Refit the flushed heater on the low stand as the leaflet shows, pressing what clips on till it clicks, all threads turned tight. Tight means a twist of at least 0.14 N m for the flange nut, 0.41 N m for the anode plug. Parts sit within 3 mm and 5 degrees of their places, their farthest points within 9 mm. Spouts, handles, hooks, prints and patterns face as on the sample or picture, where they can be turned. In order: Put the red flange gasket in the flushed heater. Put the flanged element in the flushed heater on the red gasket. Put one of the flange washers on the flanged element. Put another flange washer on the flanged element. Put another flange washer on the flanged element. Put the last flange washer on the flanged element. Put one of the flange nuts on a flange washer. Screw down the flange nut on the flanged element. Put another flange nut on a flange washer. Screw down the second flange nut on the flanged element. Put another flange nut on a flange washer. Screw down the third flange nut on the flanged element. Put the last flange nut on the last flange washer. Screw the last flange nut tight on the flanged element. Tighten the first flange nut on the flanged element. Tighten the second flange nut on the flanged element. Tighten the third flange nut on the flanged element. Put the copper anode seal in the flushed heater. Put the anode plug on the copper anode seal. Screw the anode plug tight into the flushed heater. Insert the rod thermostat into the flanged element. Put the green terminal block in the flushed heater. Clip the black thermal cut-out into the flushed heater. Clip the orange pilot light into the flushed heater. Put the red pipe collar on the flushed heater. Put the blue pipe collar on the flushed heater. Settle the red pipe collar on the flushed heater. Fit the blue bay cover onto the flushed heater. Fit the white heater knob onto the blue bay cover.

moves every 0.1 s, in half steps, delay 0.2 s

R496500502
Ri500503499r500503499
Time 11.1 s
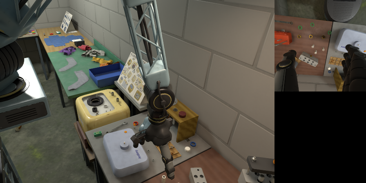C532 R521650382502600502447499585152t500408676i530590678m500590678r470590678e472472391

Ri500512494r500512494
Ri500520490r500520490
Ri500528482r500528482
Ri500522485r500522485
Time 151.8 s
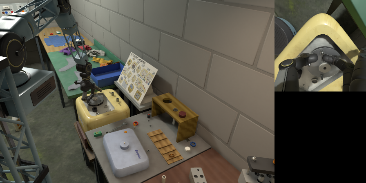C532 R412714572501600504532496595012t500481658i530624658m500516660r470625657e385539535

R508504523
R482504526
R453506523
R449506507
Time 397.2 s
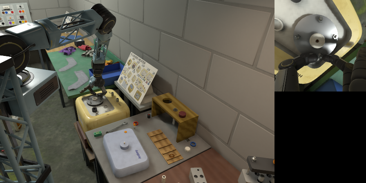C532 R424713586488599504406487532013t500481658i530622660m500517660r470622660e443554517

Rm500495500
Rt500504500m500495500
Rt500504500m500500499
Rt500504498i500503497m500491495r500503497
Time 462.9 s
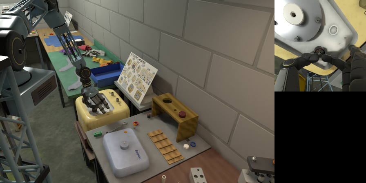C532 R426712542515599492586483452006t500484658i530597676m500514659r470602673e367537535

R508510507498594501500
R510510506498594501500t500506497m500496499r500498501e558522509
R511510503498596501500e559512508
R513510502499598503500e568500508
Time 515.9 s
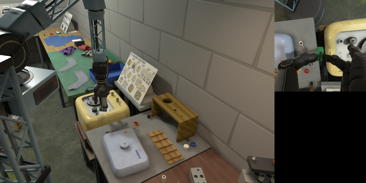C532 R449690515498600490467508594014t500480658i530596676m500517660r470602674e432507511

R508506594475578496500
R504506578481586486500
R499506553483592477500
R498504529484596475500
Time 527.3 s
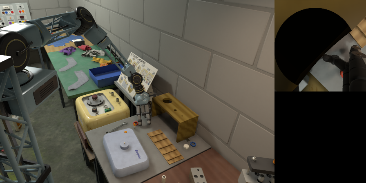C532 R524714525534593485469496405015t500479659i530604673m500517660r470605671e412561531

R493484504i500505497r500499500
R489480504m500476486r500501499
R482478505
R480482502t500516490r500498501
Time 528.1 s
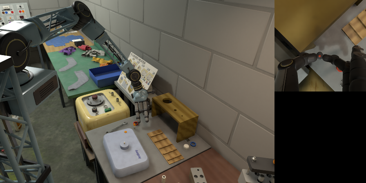C532 R520707525534593485469496405014t500479659i530608670m500516661r470600674e409554532

hold
hold
R496490505
R493476504
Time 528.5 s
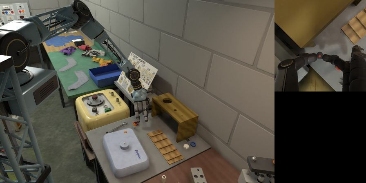C532 R520706525534593485469496405014t500479659i530608670m500516661r470599675e408554532

R482456505
R465446508
R437452514
R413468516
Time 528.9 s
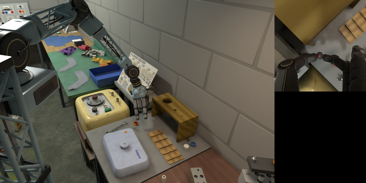C532 R518699525534593485469496405014t500479659i530608670m500516661r470599675e407549533

R398486518497502499500
R393500518
R393508520498502501500
R395512526498502501500
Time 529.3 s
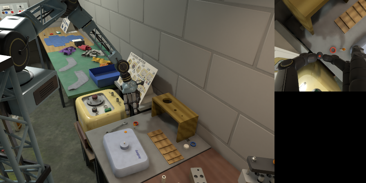C532 R500693527534593485468496405014t500479659i530608670m500516661r470599675e393540534

R397512532
R397514536498502501500
R400514546
R404514550498502501500
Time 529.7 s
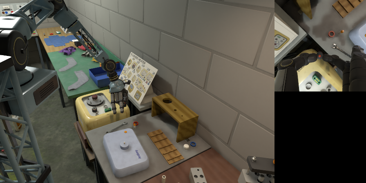C532 R479694532534593484467496406014t500479659i530608670m500516661r470599675e373541536

R409514559
R415516565498502501500
R419520568
R425524567500502500500
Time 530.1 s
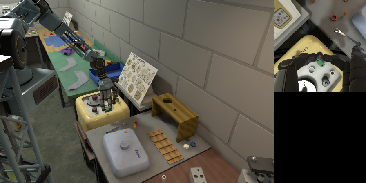C532 R460696542534593483466496406014t500479659i530608670m500516661r470599675e353546534

R440532556
R457538542
R480538525
R494536515
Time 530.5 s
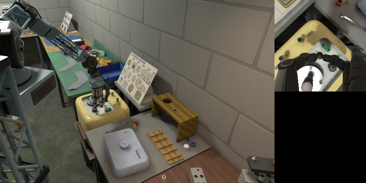C532 R445700554534592483465496407014t500479659i530608670m500516661r470599675e339556532

R505526509
hold
hold
hold
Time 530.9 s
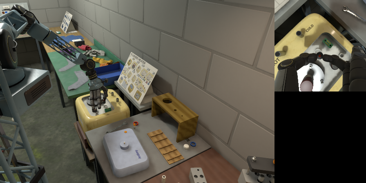C532 R442704555534592483465496406014t500479659i530608670m500516661r470599675e340563532

hold
hold
hold
hold
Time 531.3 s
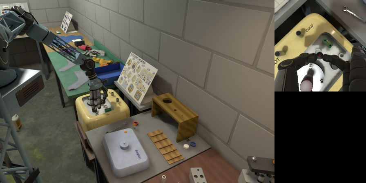C532 R442704555534592483465496406014t500479659i530608670m500516661r470599675e345564533

hold
hold
hold
hold
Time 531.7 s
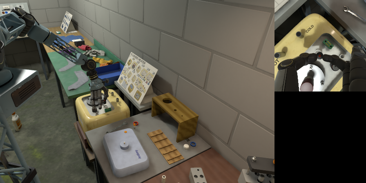C532 R444705555533593483465495406014t500479659i530608670m500516661r470599675e349566534

hold
R491498505
hold
R491498505t500516489m500477486r500499500
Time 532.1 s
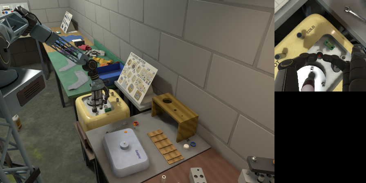C532 R444706556533593483465495406014t500479659i530608670m500516661r470599675e348565534

R490496503
hold
Rm500477487r500498501
hold
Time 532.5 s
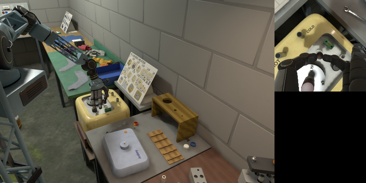C532 R443705555533593483465495406014t500479659i530608670m500516661r470598675e345564533

hold
hold
hold
hold
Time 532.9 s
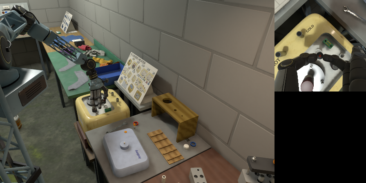C532 R443704555534593483465496406014t500480658i530608670m500517662r470596676e345563533

Rt500515491m500476485r500499500
hold
hold
Rm500475484r500499500
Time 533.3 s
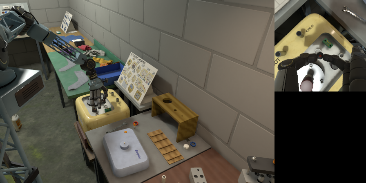C532 R442704555534593483465495406014t500480658i530608670m500517662r470595676e346564533

hold
hold
R510510510
R509510511
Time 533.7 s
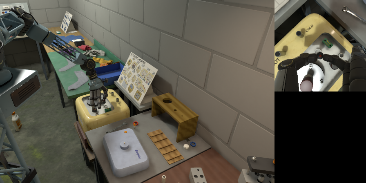C532 R442704555534593483465495406014t500480658i530608670m500517662r470594676e349565534

R508508510
R505506509
R502504508
hold
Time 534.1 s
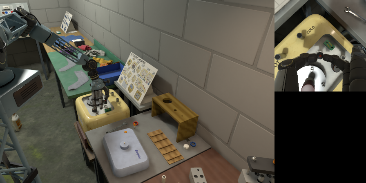C532 R445706556533593483465495406014t500480658i530608670m500517662r470594676e350566534

hold
R497502506
Rt500514492m500475483
hold
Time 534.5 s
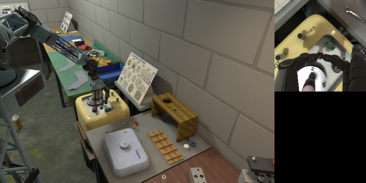C532 R445706556533593483465495406014t500480658i530608670m500517662r470594676e349566534

hold
hold
hold
hold
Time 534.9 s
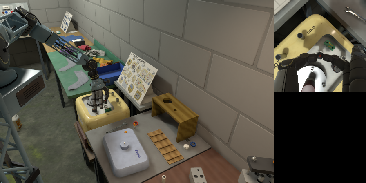C532 R445706556533593483465495406014t500480658i530608670m500517662r470594676e348566534

hold
hold
R504508507500494500500
R504510507500488500500
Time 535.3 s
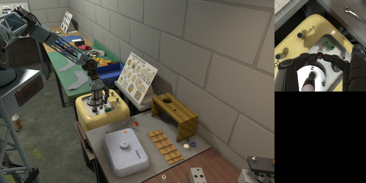C532 R445705556534593483465495406014t500480658i530608670m500517662r470594676e349566534

R501512506500482500500m500474482
R502514508500478500500
R502516508500474500500
R504516507501472502500
